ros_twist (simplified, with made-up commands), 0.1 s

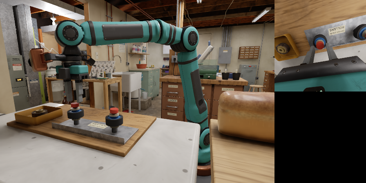R 451 -604 70, 0 0 -100, 36 93 0, 38. Camera 1001 -348 206, -98 -4 -19, -4 100 -1

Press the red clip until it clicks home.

twist: {linear: {x: 0.000, y: 0.000, z: 0.000}, angular: {x: 0.00, y: 0.00, z: 0.00}}
gripper: {position: 0.013}
